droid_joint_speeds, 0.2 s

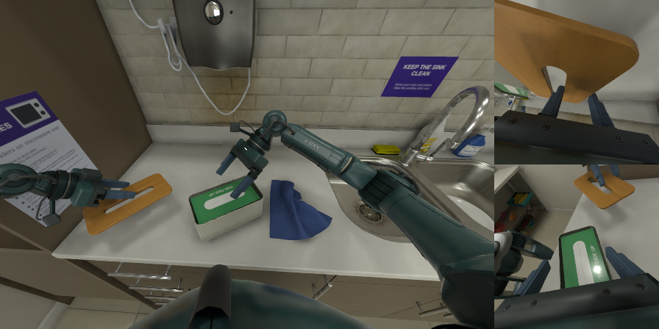R joints 62 27 -56 87 -73 84 -53, 448 -6 154, -30 69 -66, 94 32 -10, 104. L joints 73 78 -84 103 -68 42 139, 497 299 113, 43 -56 -70, 79 61 0, 46. Torso joints 458. Base. Head -9 40. Camera 113 -13 495, 76 -11 -64, -15 -99 0

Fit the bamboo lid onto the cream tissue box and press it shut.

[0.00, -0.01, 0.00, 0.00, 0.00, 0.00, 0.01, 0.08, 0.00, 0.00, 0.00, 0.00, 0.00, 0.00, 0.00, 0.65, 0.000, 0.000, 0.000, 0.00, 0.00, 0.00]
